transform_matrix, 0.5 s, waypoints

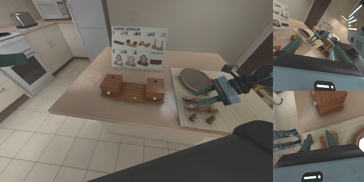R 371 -366 106, 31 61 -73, 89 -46 -1, 47. L 347 152 375, 14 -99 -7, -92 -16 37, 110. Base. Camera 176 -20 445, 67 -17 -72, -25 -97 0
right matrix: 0.340 0.887 0.311 0.371 0.643 -0.461 0.611 -0.366 0.686 -0.008 -0.727 0.106; gripper: 0.047
left matrix: 0.373 -0.917 0.143 0.347 -0.012 -0.159 -0.987 0.152 0.928 0.366 -0.071 0.375; gripper: 0.110
base: 0.000 0.000 0.000

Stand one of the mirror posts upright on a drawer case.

right matrix: 0.275 0.917 0.288 0.359 0.658 -0.398 0.640 -0.396 0.702 0.014 -0.713 0.087
left matrix: 0.373 -0.917 0.143 0.347 -0.012 -0.159 -0.987 0.152 0.928 0.366 -0.070 0.375
